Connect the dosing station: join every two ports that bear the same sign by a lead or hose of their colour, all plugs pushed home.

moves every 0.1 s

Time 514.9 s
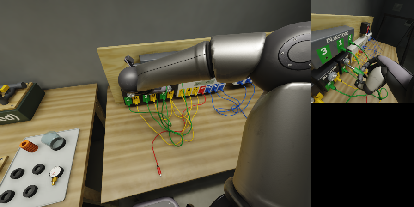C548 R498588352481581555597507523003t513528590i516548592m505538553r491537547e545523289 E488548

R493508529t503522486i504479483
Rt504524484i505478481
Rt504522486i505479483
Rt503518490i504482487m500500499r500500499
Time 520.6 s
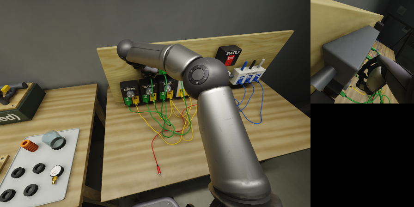C548 R492592379487593533598507520002t510529590i515549593m505538553r491537547e525542306 E488548

R495499509
hold
R496499509501499501500
hold
hold
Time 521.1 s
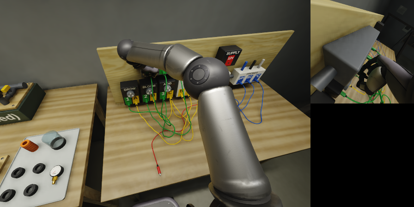C548 R493592379486593533598507520002t509529590i515549593m505538553r491537547e525542305 E488548

hold
R496499506
R497499502t507518489i505481486
R499499499t502506497i501493496
R499499497t500499500i500501500
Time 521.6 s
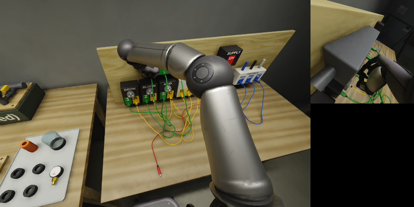C548 R493592378486593534598507521002t509529590i515550593m505538553r491537547e527541304 E488548

R500499497t500498500i500502500
R500499496t500496500i500503500
R501491492t500495500i500503500
R502483485501500500500t502493500i499507499m500499504r500498503
